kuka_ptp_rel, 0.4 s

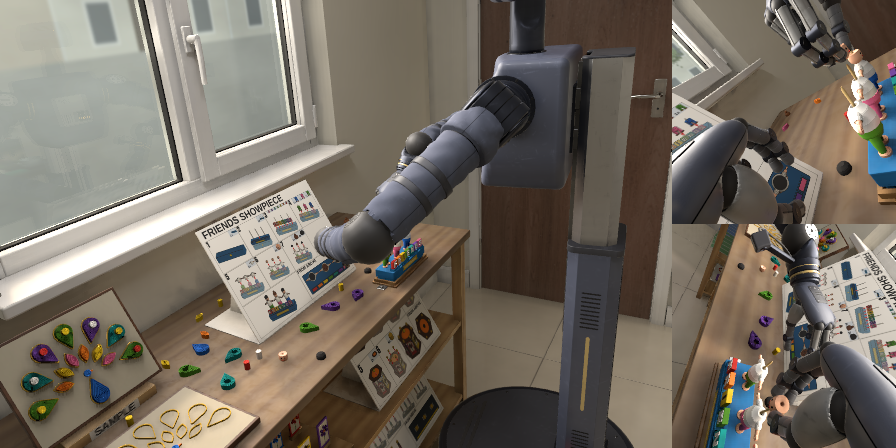R joints 56 45 -83 125 47 -51 21, 395 -39 891, 3 3 -100, 46 88 4, 12, tips 15 34 123, 23 61 125, 6 61 125, -10 43 56, -22 42 51. L joints 43 48 -78 94 129 -19 -80, 493 80 825, 18 -43 -88, -33 82 -47, 37, tips 14 -21 125, 24 -73 126, 6 -73 125, -10 -40 66, -22 -39 59. Torso joints 734. Base. Camera -158 1245 1443, 47 -81 -36, -88 -46 -10

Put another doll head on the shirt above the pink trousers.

R: PTP_REL {A1 1.58, A2 -0.62, A3 -2.27, A4 -1.34, A5 1.37, A6 1.38, A7 -3.01}
R: GRIP(0.0)
L: PTP_REL {A1 -0.09, A2 -0.01, A3 0.08, A4 -0.04, A5 0.03, A6 -0.03, A7 -0.10}
L: GRIP(36.6)
